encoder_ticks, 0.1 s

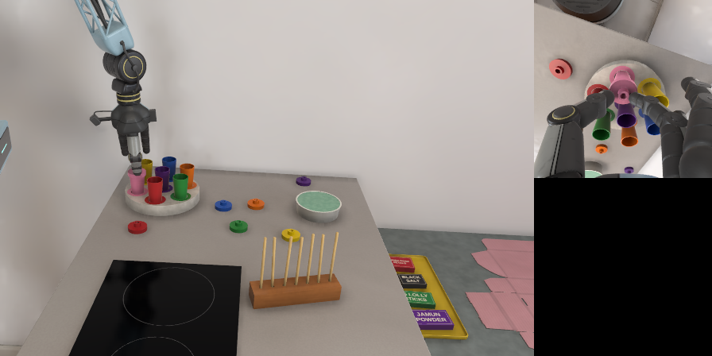R joints -36 25 -4 132 4 19 -61, 471 263 123, 6 3 -100, 1 100 3, 22, tips 0 -26 176, 30 95 176, 0 19 177, -30 98 175. Torso joints 661. Camera 452 -1009 687, 27 86 -43, 96 -27 7
1635,2330,2003,3553,2094,2264,1359,22,0,-26,176,30,95,176,0,19,177,-30,98,175,661

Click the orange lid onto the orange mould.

1623,2321,1987,3551,2108,2276,1345,37,0,-32,176,30,115,165,0,29,178,-30,115,165,662
